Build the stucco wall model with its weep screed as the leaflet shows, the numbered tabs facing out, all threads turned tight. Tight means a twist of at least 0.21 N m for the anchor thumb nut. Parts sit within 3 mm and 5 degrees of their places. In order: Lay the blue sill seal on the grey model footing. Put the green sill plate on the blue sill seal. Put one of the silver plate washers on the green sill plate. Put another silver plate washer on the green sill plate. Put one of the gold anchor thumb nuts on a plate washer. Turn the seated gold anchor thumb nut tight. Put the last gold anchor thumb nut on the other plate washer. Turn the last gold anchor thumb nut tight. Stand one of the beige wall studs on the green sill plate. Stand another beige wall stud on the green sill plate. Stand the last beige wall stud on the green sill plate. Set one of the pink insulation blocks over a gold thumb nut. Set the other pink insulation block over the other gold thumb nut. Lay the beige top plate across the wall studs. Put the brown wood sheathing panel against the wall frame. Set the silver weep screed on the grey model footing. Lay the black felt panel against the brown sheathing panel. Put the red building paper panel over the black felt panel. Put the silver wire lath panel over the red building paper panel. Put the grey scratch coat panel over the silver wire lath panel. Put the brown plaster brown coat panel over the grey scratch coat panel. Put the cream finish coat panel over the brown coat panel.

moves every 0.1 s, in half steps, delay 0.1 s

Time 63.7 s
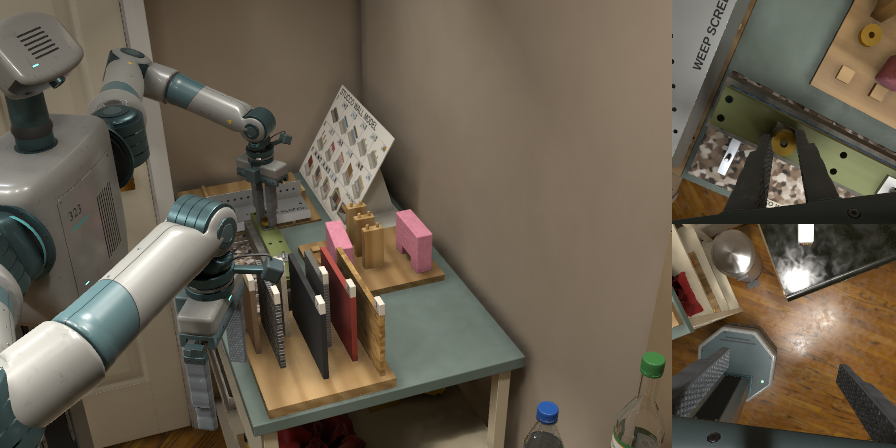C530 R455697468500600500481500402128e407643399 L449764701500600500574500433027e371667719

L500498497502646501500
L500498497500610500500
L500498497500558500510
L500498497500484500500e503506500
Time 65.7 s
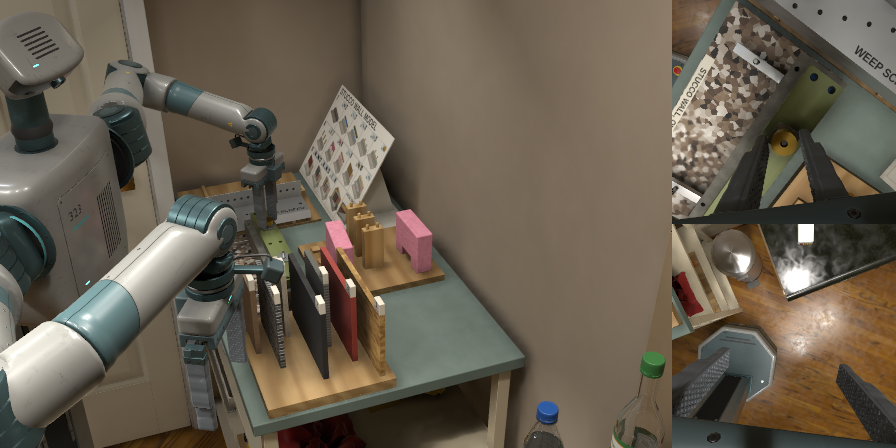C530 R455697468500600500481500402128e407643399 L449764701499600500539500592037e369675718

L496498499501346498500e490530494
L497498497501346498500
L498498499501344498500e492532494
L498498499500344500500
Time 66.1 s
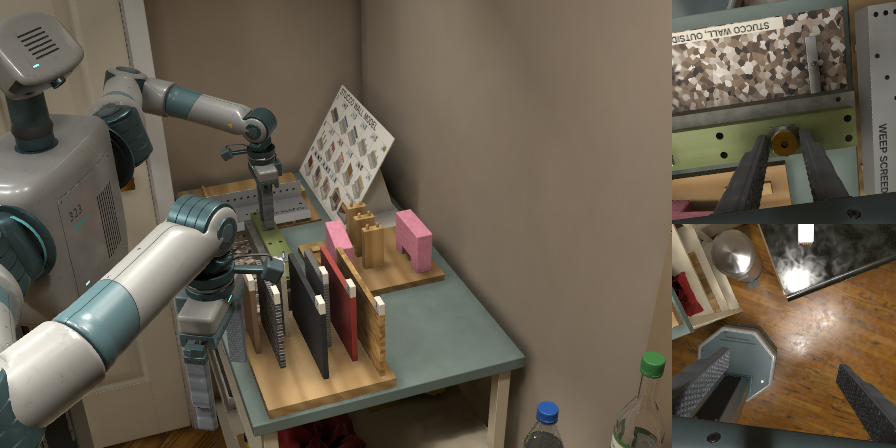C530 R455697468500600500481500402128e407643399 L449764701500600500459500591037e368679718

L498498499500344500500e495534493
L498498499500344500500
L498498499500344500500e494538492
L498498499500344500500e495540490
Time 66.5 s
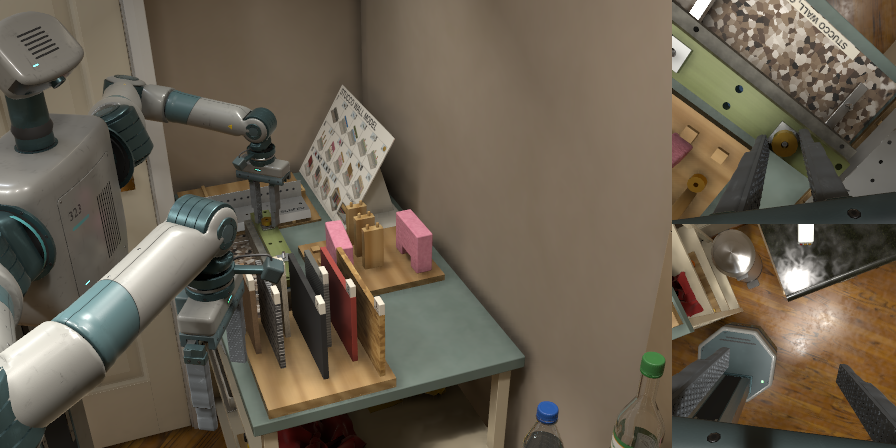C530 R455697468500600500481500402128e407643399 L449764701500600500405500532037e367683717

L496498499500344500500
L497498500500344500500e496540489
L498498499500352500500
L498498499500390500500e499530492
